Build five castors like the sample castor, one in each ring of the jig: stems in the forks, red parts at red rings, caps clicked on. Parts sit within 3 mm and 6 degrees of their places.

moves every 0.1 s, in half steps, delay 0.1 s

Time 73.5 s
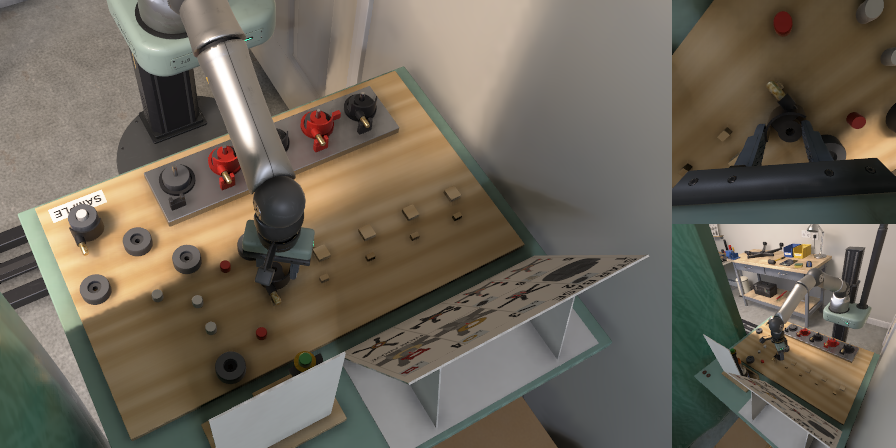C560 R500795395500600500401500513043e464706472

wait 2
R500480500
R499456502
R489436509
R476430522e474450528
R458438541e462434539
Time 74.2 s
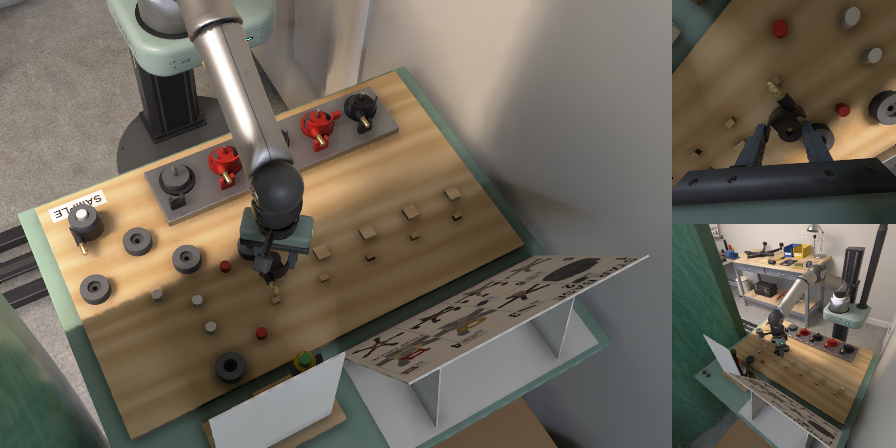C560 R498785396500600500401501513043e462702475

R442454556
R435470565
R431482567
R431492567
R429496569
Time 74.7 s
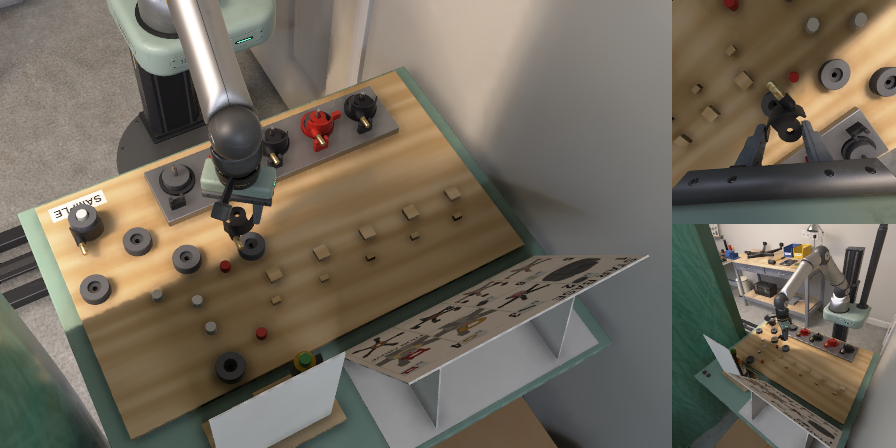C560 R481775412501600499401501513043e451683489

R429498569
R431500570
R432502568
R433502564
R442504556
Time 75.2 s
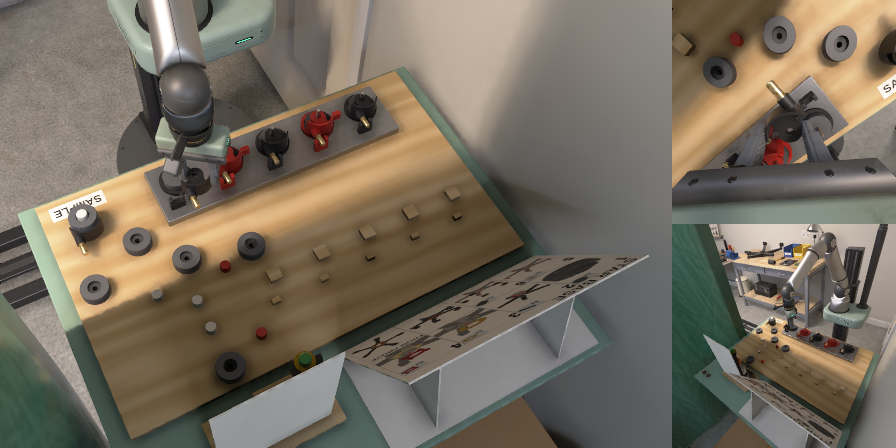C560 R460775433501600499401501513043e441670508

R454510545
R471516528
R488520511
R497514503
hold
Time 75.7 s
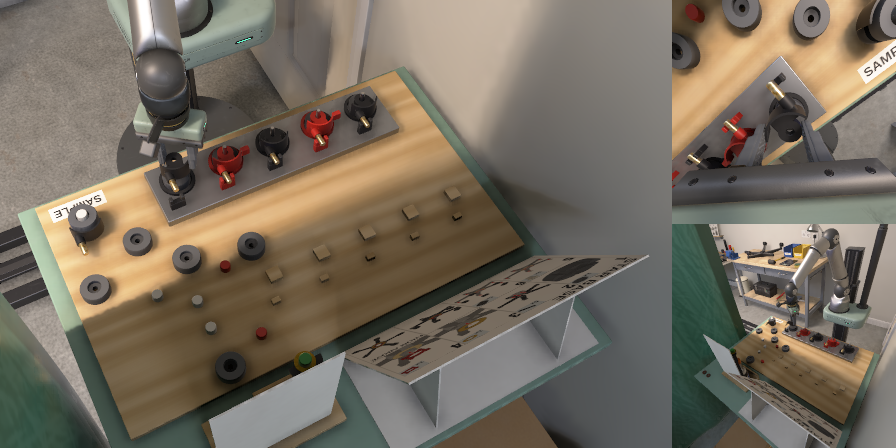C560 R453779439500600500401500513043e439668512

R500500500500498500500
hold
hold
hold
R500504497
R500508497500498500500
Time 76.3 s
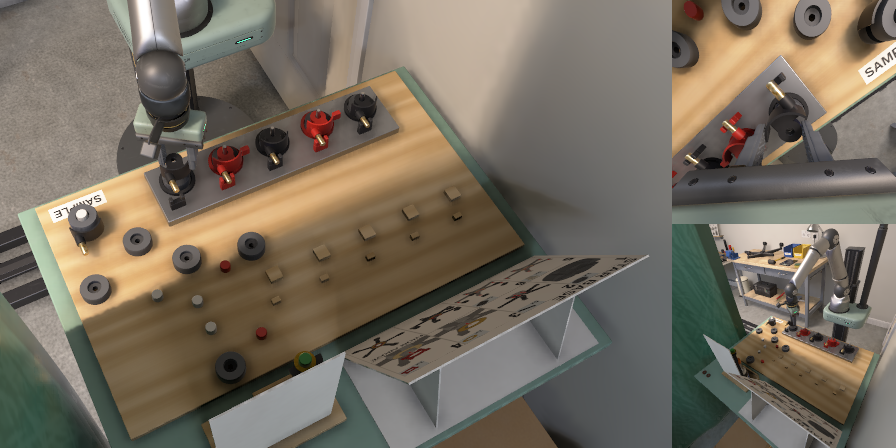C560 R453779439500600500401500512043e439668512

R498510499
R499510502
R500510500
R501510498
R500510500
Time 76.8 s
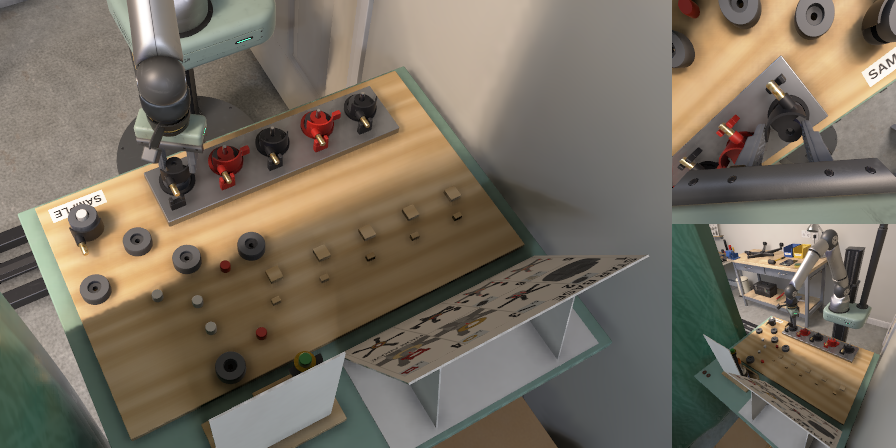C560 R453782439500600500401500511043e440669510

R500510500
R500508500
R500508500
R500510500
R500510500
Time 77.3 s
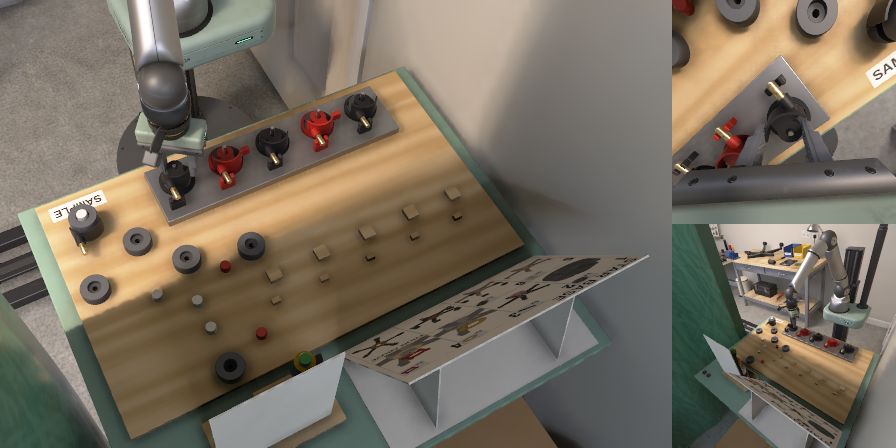C560 R453785439500600500401500511043e440670508

R500510500
R500510500
R500510500
R500508500
R500506500
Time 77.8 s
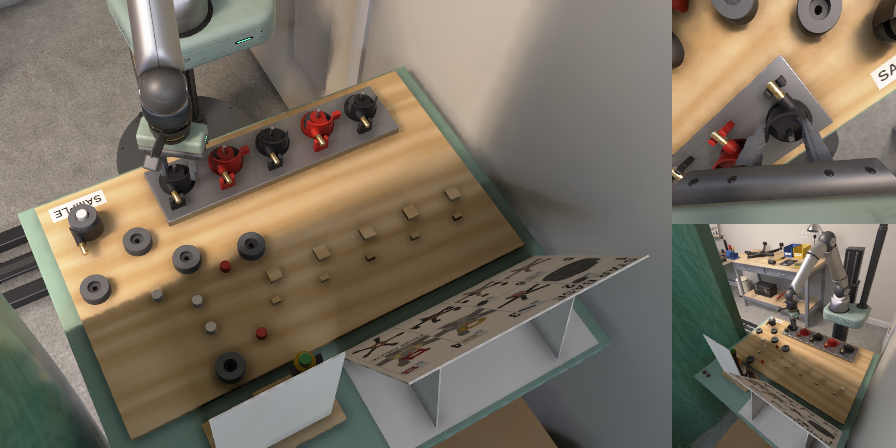C560 R453788439500600500401500511043e440670506

R500504500500500500516
hold
hold
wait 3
R500480500
R500460500
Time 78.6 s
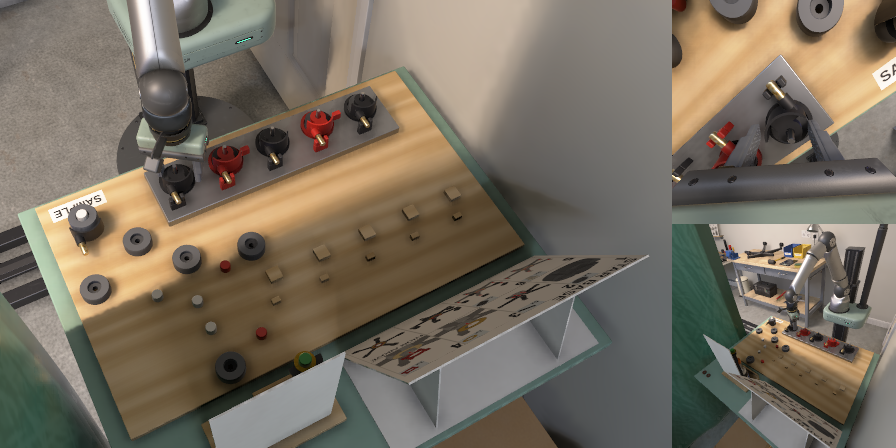C560 R453788439500600500401500511059e440670507

R498454496500498500500
R493460486500494500500
R481472466500486500500
R471486447500476500505
R467498436500470500500
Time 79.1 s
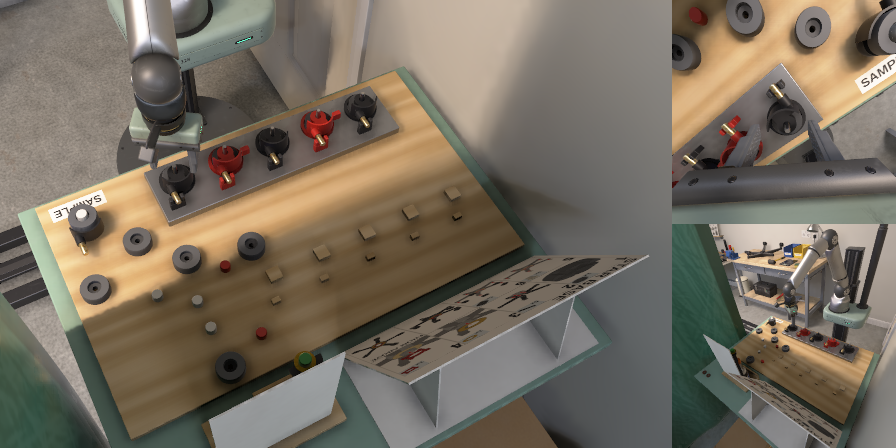C560 R450778434500600500400500503063e438670507

R467500436500468500500e475528453
R467500436500468500500
R467500436500468500500
R469506440499468502500
R471514444499468502500
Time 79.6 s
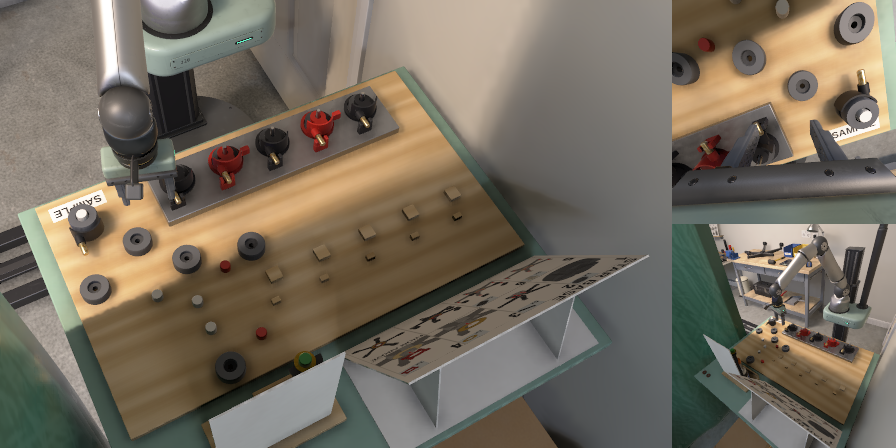C560 R442778416500600500404500473064e432678494

R476530457500472500500
R485546472500478500500
R494542485500484500500
R500530494500490500500
R500516500
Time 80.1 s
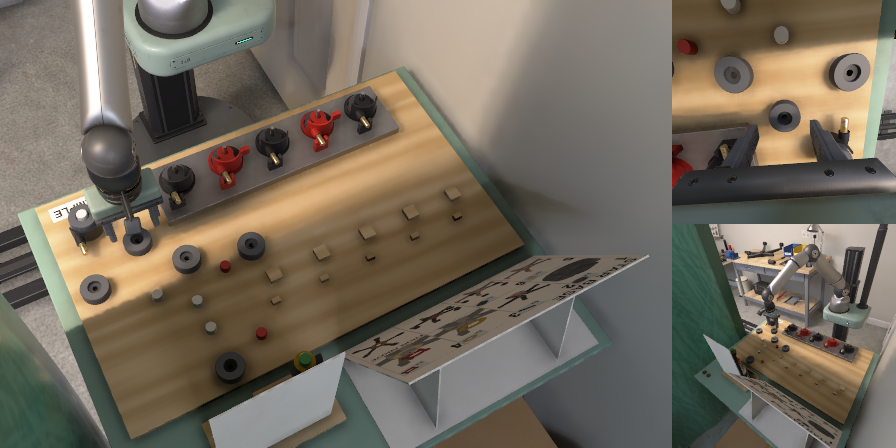C560 R437786408500600501412500453064e429685487

hold
hold
hold
R499514502
R499530502
